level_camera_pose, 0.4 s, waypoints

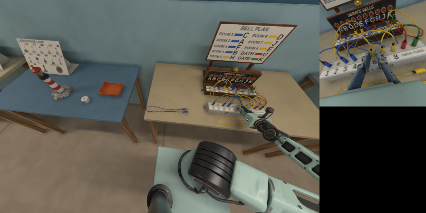R 562 620 394, 11 49 87, 99 0 -12, 22. Base. Camera 686, 0 84 55, 100 0 0
R640655348511549587599500488022 B500500500

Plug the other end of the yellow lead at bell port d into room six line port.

R640649340510551586599500489022
